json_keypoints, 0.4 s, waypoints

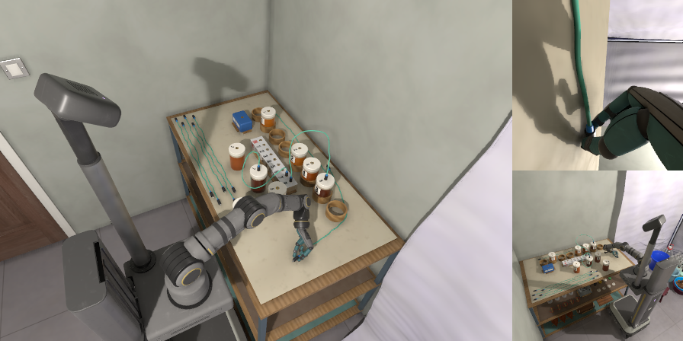R 483 -12 20, -65 -24 -72, 27 -96 7, 5, tips 11 26 105, 13 50 107, 6 37 55. Base. Camera 59 -500 1187, 30 61 -73, 90 -43 0
{"arm": {"points": [561.6, 16.1, 106.3, 479.7, -0.4, 19.2, 486.4, -24.1, 20.9], "thumb": [10.7, 26.2, 104.6], "index": [13.1, 50.4, 106.7], "middle": [5.7, 36.6, 54.6]}, "base": [0.0, 0.0, 0.000]}

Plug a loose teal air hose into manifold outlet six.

{"arm": {"points": [561.7, 14.1, 128.3, 477.9, 5.5, 40.8, 487.9, -31.0, 43.0], "thumb": [12.6, 17.6, 104.0], "index": [12.8, 60.2, 105.0], "middle": [5.7, 36.6, 56.7]}, "base": [0.1, -0.4, 0.000]}
